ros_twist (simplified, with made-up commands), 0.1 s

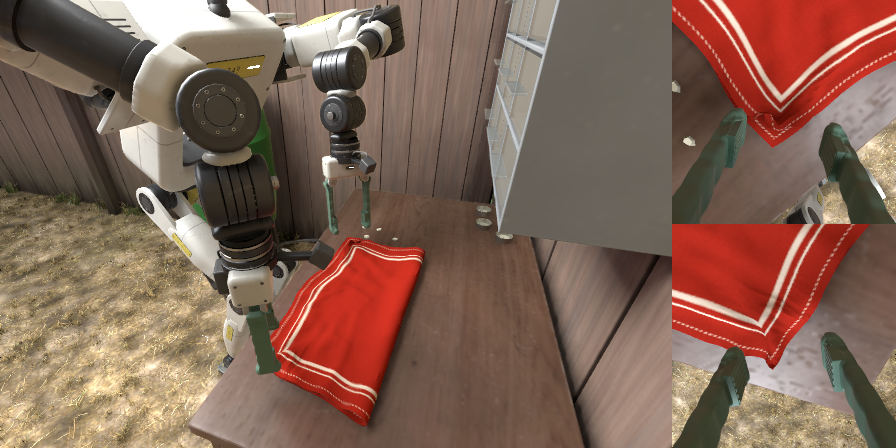R 553 -449 60, 0 0 -100, 61 -79 0, 62. L 517 -88 60, 10 -10 -99, -71 -71 0, 63. Camera 812 -693 463, -41 75 -51, 89 46 -3

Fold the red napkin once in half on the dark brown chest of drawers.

right_twist: {linear: {x: 0.002, y: -0.009, z: 0.134}, angular: {x: 0.00, y: 0.00, z: 0.00}}
right_gripper: {position: 0.078}
left_twist: {linear: {x: -0.002, y: 0.008, z: 0.138}, angular: {x: 0.00, y: 0.00, z: 0.00}}
left_gripper: {position: 0.079}
